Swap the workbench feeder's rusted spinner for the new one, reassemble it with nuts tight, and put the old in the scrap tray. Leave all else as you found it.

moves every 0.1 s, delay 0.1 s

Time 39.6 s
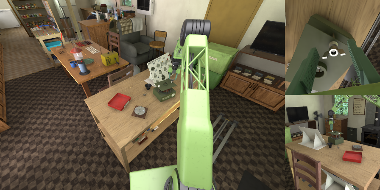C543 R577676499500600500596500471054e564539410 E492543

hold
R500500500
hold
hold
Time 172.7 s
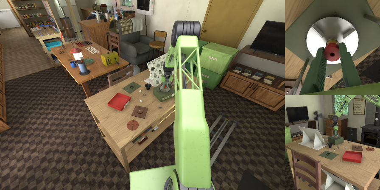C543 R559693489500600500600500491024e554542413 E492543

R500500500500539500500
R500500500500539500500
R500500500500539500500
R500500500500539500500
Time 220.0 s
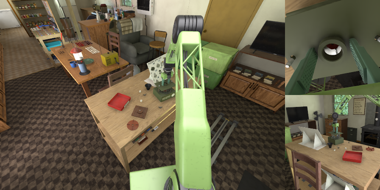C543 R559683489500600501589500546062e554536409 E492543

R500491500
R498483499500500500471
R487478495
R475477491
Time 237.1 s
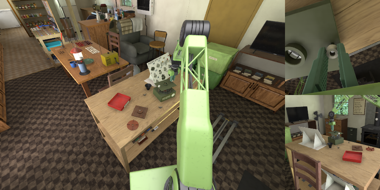C543 R577681498500600500588500547019e565542412 E492543

R500511500
R500507500
R500503500
hold
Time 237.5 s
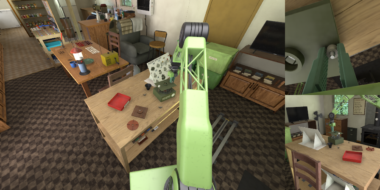C543 R577685498500600500588500547019e565544413 E492543

hold
R499501500500500500513
hold
R500501500
hold
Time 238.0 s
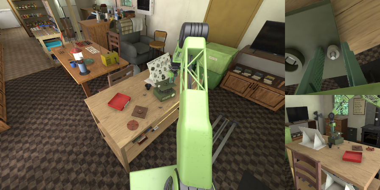C543 R577685498500600500588500547032e565544413 E492543

R500496500
R500488500
R495479502501500500522
R485473507
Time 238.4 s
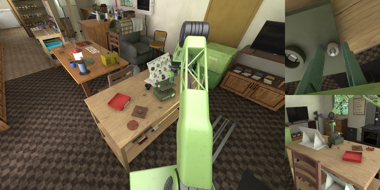C543 R576680499500600500588500547032e564541412 E492543

R472478512500499500500
R461491517
R455501518
R452503514
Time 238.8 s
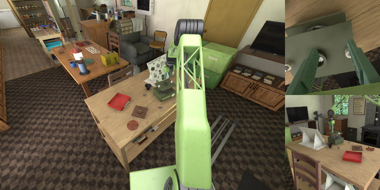C543 R560675505500600500588500548054e554542413 E492543

R451504508
R451507504
R453514498
R455519492
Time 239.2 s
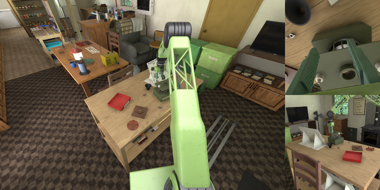C543 R539678507500600500588500547054e541544415 E492543

R457522487
R460524484
R462525480
R463525477
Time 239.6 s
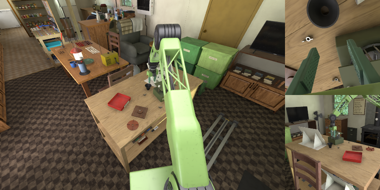C543 R521689500500600500588500548054e529547415 E492543

R467527475
R471531476
R478535481
R486539488
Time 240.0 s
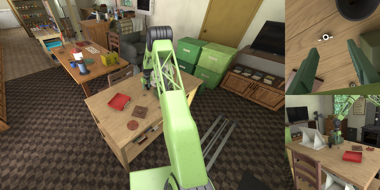C543 R508702490500600500588500548054e520550416 E492543

R494536493
R497526497
R499514499
R500505500500499500500
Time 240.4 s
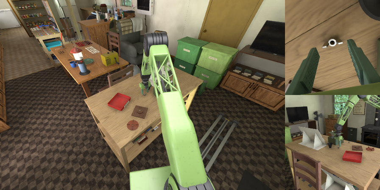C543 R506714488500600500588500548054e518558420 E492543

R500501500
hold
hold
R500505500
R500510500
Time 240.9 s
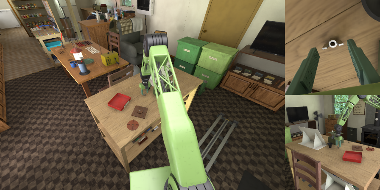C543 R506715488500600500588500548054e518559420 E492543

R500512501
R500510500
R500505500
hold
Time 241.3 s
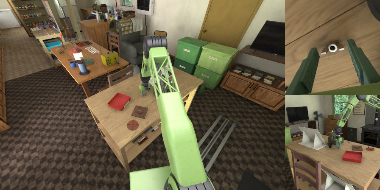C543 R506719488500600500588500548054e517562422 E492543

R500500500500500500476
hold
hold
hold
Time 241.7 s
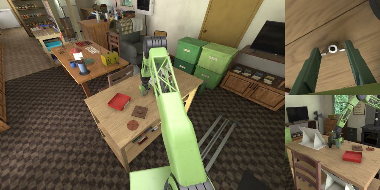C543 R506719488500600500588500548041e517562422 E492543

hold
hold
R500499500
R500492500
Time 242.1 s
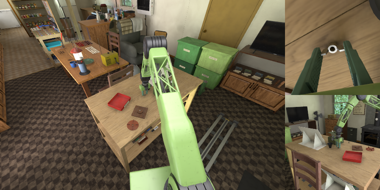C543 R506719488500600500588500548040e517562422 E492543

R500485500
R500482500
R500485500
R500492500
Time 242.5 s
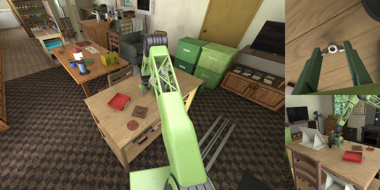C543 R506713488500600500588500548040e518557420 E492543

hold
hold
R501492500
R502482499
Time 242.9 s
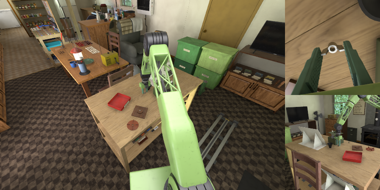C543 R506712488500600500588500548040e518556419 E492543

R504471499
R507464498
R513458497
R518456495
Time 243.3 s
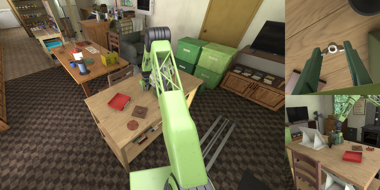C543 R509698487500600500588500548040e521544413 E492543

R521457495
R523458495
R527461494
R532466492
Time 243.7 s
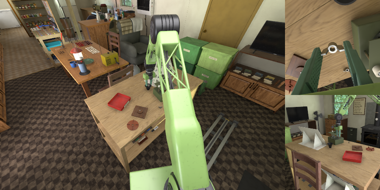C543 R518679485500600500588500548040e529531405 E492543

R538475491
R541483490
R539494491
R532503493
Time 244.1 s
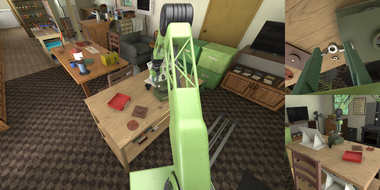C543 R535669481500600500588500548040e540523400 E492543

R517510496
R505513498
R500509500
hold
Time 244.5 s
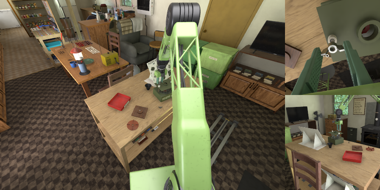C543 R542673479500600500588500548040e543525401 E492543

hold
hold
R499503500
R499506500
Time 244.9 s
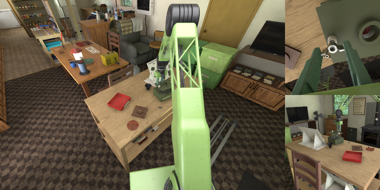C543 R542674480500600500588500548040e543525402 E492543

R499507500
R500507500
hold
R500501500500503500500
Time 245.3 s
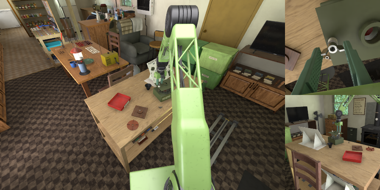C543 R541676480500600500588500548040e542527403 E492543

R500501500500517500500
R499501500500532500500
R499501500500538500500
R499501500500539501500
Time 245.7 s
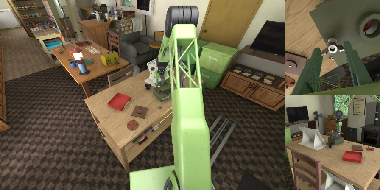C543 R541676480500600500598500518040e542527403 E492543

R499501500500540501500
R499501500500540500500
R499501500500539500500
R499501500500537501500
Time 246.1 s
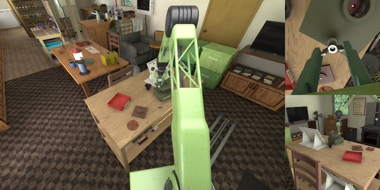C543 R542676480500600500591500459040e542527403 E492543

R499501500500525501500
hold
hold
hold
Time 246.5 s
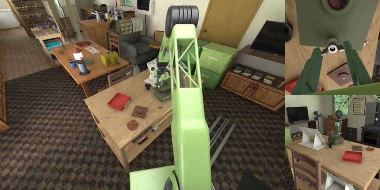C543 R542676480500600500575500434040e543527403 E492543

R498501500500500500514
hold
R499501500
hold
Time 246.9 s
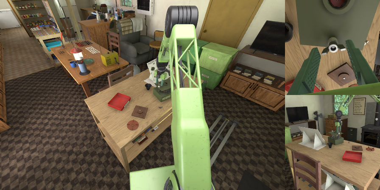C543 R541677480500600500575500434054e542527403 E492543

R498499497
R492498491
R493497487
R501498488
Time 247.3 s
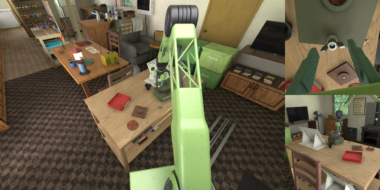C543 R539676477500600500575500434054e541525401 E492543

R510500497500498500500
R515500510500493500500
R518500518500489500500
R521500519500488500500
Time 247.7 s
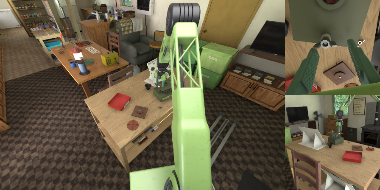C543 R544676478500600500580500440054e545526402 E492543

R522501512500488500500
R522501502500488500500
R518500492500488500500
R511499484500488500500
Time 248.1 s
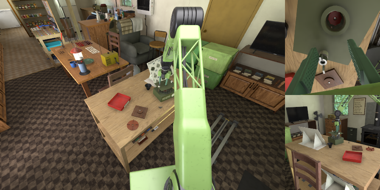C543 R553676481500600500590500456055e551527403 E492543

R502500480500488500500
R495500479500488500500
R490500483500487500500
R484499490500487500500
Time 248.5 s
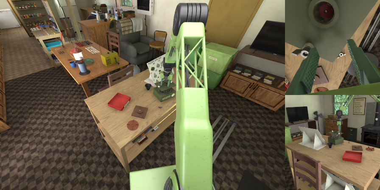C543 R553676473499600500596501473054e550523399 E492543

R480500500500488500500
R480501509500488500500
R484501518500488500500
R492501525500488500500
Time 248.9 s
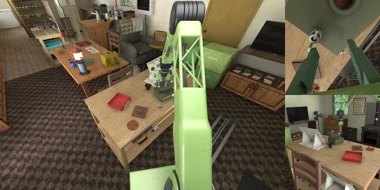C543 R545676474500600500600500492054e545524401 E492543

R500500527500488500500
R506500526500488500500
R511501522500488500500
R518501514500488500500
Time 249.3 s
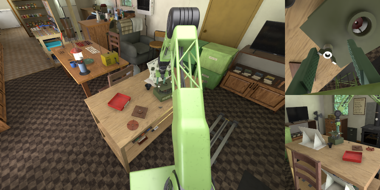C543 R546676485500600500599500511055e546530405 E492543

R520500504500488500500
R517500493501488500500
R513500485501488500500
R510500480500488500500
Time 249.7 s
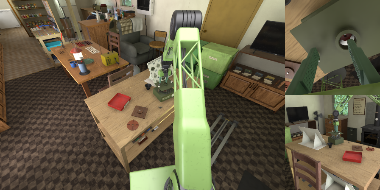C543 R553676485500600500596500529055e551529404 E492543

R503500480500488500500
R491500483500488499500
R482500488500488499500
R477501496499488500500
